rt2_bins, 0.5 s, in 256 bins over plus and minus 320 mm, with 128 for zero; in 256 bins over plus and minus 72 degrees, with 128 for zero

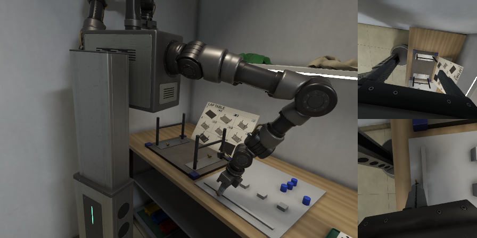R 161 -388 37, 7 33 -94, 98 -21 0, 2. L 450 260 644, 0 0 -100, 90 -44 0, 110. Base. Camera -601 -594 573, 83 47 -29, 51 -86 6

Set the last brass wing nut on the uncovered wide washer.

0 139 124 132 128 128 128 255 128 128 128 128 128 128 0 128 128 128
